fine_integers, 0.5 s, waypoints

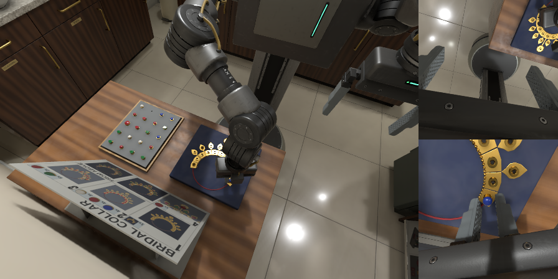R 575 -10 49, 0 0 -100, -44 90 0, 20. L 501 180 382, 0 0 -100, 0 -100 0, 110. Base. Camera 826 -6 679, -49 -17 -85, -37 93 3
57527,-985,4884,7049,-30608,-3,1977,50053,18034,38223,-31415,2,34,11000,0,0,0

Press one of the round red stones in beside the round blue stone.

58138,-9376,8143,7051,-30601,-13,2577,49999,18021,38242,-31414,3,24,11000,3,0,0
